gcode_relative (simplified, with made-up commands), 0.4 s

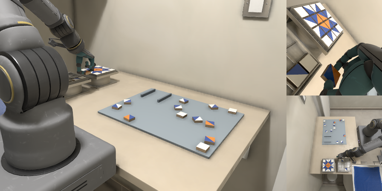R 423 312 89, 0 -1 -100, 100 5 0, 12, tips 15 21 91, 14 55 92, 5 37 53. Base. Camera -129 -400 346, 74 57 -36, 62 -78 3

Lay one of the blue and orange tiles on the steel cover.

G91 G1 X-34.4 Y67.0 Z-5.4 A0.4 B0.0 C-1.9 S0.0
